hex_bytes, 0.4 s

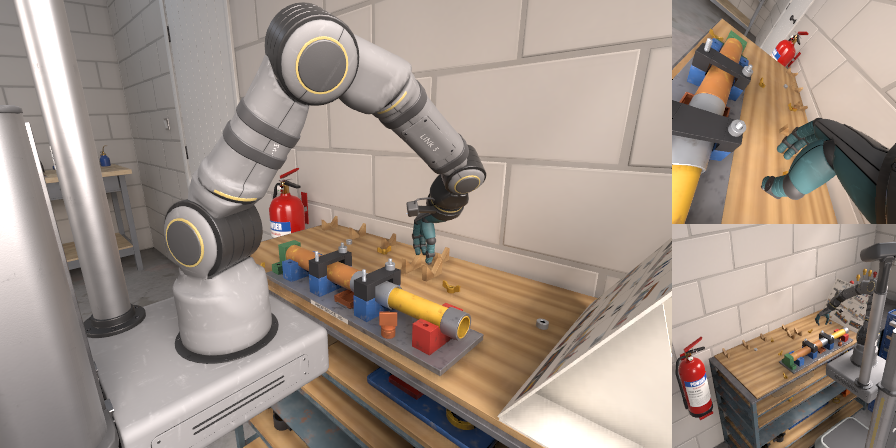R 171 273 687, -1 100 1, -12 -1 99, 36, tips 13 15 104, 18 63 105, 3 63 105. Base. Camera 411, -1 28 96, 100 4 0

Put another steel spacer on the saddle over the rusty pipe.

34D77A83281A7FCCA48E9800800800800800800800800800800800800
